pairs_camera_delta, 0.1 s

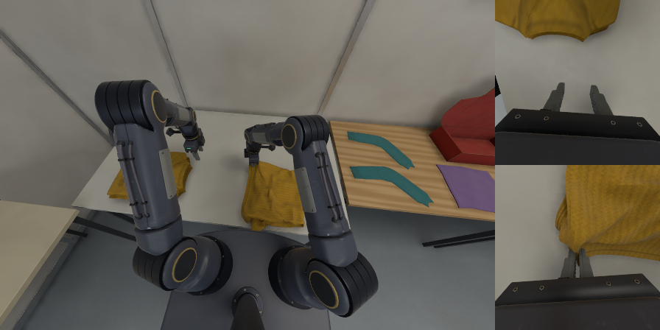R 29 -6 887, 0 56 83, 4 83 -55, 6. L -236 -56 802, 0 56 83, 11 -83 55, 45. Base. Head 6 56. Camera 795, 0 -56 -83

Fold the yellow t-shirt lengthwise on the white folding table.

R: position x=+7 y=-10 z=-19 rotation rx=-0.1 ry=-2.8 rz=-4.3 grip=-1 | L: position x=+0 y=+0 z=+0
